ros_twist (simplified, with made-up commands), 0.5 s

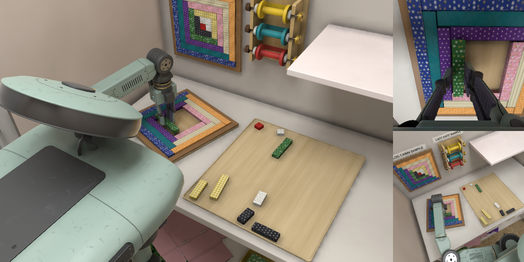R 674 269 57, 2 4 -100, 95 -31 0, 24. Base. Camera -198 -526 939, 62 47 -63, 56 -82 -6

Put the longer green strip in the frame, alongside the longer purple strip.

twist: {linear: {x: -0.002, y: -0.004, z: -0.016}, angular: {x: 0.00, y: 0.00, z: 0.00}}
gripper: {position: 0.014}
cmd_vel: {linear: {x: 0.000, y: 0.000}, angular: {z: 0.000}}
